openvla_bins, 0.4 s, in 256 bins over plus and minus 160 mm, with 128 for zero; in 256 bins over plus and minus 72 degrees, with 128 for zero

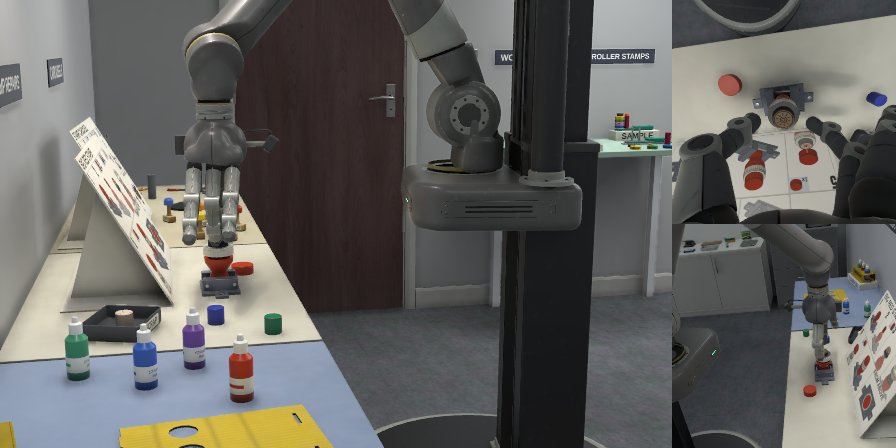R -195 5 1478, 1 98 18, 2 18 -98, 62, tips 0 -44 176, 30 124 157, 0 41 178, -30 118 163. Camera 399, -1 -98 -20

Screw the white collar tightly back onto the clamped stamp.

128 145 132 128 62 115 104 128 128 128 128 128 128 128 128 128 128 127 129
